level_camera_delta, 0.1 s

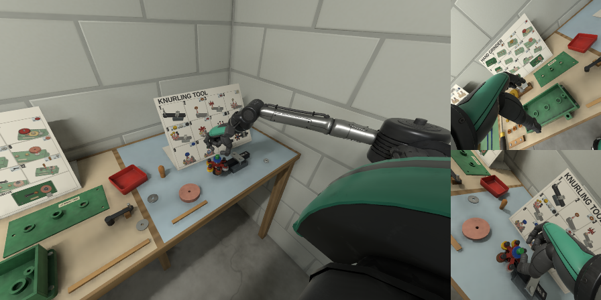R -12 397 499, -2 100 1, -86 -2 51, 14, tips 17 27 106, 17 67 108, 6 44 74, -10 41 66, -21 39 59. L -458 265 73, 0 100 0, 61 0 -79, 96, tips 15 12 123, 21 -106 124, 4 -106 125, -13 -107 122, -28 -104 102. Base. Head -38 34. Camera 1367, 3 61 79, 100 -4 0

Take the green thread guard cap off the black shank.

R500504500500500500501t499500500i500500500m500500500r500500500l500500500 B500500500 E501500
